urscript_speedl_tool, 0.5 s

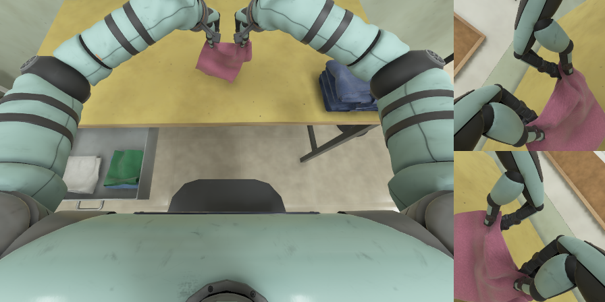R 46 345 481, 0 98 17, -39 -16 91, 0, tips 14 29 104, 18 41 105, 3 42 106. L -43 346 481, 0 99 17, -39 15 -91, 3, tips 12 -29 106, 18 -45 106, 2 -44 105. Base. Head 0 63. Camera 1322, 0 95 32, 100 0 0

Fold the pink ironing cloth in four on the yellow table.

speedl(in_tool([0.001, -0.002, -0.002, 0.00, 0.00, 0.00]), a=5) # right
rq_move(255) # right
set_thumb([0.000, 0.000, 0.000]) # right
set_index([0.000, 0.000, 0.000]) # right
set_middle([0.000, 0.000, 0.000]) # right
speedl(in_tool([0.001, 0.002, -0.002, 0.00, 0.00, 0.00]), a=5) # left
rq_move(255) # left
set_thumb([0.000, 0.000, 0.000]) # left
set_index([0.000, 0.000, 0.000]) # left
set_middle([0.000, 0.000, 0.000]) # left
set_base([0.001, 0.000, 0.000])
set_head([0.00, 0.00])
